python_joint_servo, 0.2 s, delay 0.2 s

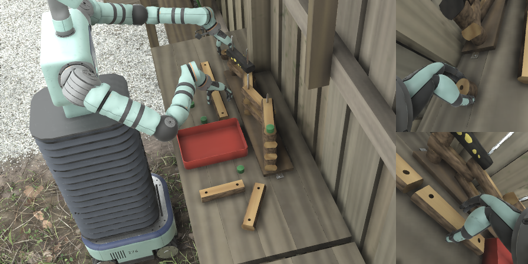R joints 52 30 -57 96 51 -95 96, 520 -68 33, 0 0 -100, 100 0 0, 65, tips 12 -1 105, 20 77 106, 6 77 105. L joints 50 38 -36 61 83 -62 -3, 624 233 19, 0 0 -100, -82 58 0, 33, tips 13 -12 105, 20 -57 106, 6 -58 105. Torso joints 299. Base. Camera 285 -1520 1372, 6 70 -72, 97 -20 -11
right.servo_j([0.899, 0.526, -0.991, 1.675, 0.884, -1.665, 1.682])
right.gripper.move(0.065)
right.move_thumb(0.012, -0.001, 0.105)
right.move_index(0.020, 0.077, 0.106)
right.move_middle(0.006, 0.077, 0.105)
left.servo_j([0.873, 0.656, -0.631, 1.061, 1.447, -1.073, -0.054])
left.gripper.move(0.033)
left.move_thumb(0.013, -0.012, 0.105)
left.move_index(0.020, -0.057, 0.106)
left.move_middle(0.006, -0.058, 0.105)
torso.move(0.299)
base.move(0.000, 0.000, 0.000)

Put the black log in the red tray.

right.servo_j([1.028, 0.551, -0.909, 1.767, 1.117, -1.864, 1.719])
right.gripper.move(0.066)
right.move_thumb(0.012, 0.000, 0.105)
right.move_index(0.020, 0.078, 0.106)
right.move_middle(0.006, 0.078, 0.105)
left.servo_j([0.874, 0.658, -0.631, 1.065, 1.448, -1.076, -0.051])
left.gripper.move(0.018)
left.move_thumb(0.014, -0.035, 0.100)
left.move_index(0.019, -0.046, 0.102)
left.move_middle(0.005, -0.048, 0.102)
torso.move(0.298)
